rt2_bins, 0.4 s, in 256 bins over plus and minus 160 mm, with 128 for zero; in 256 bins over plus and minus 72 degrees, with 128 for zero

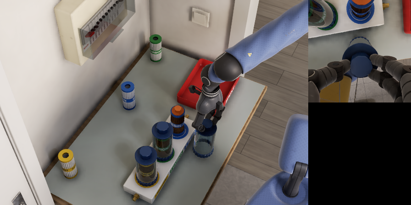R 501 -74 1063, 1 0 -100, 25 -97 1, 32, tips 0 -27 176, 15 28 177, -15 27 177. Camera -287 648 2472, 54 -34 -77, -55 -84 -1

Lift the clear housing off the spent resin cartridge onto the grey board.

0 127 128 112 129 128 126 227 128 128 128 128 128 128 128 128 128
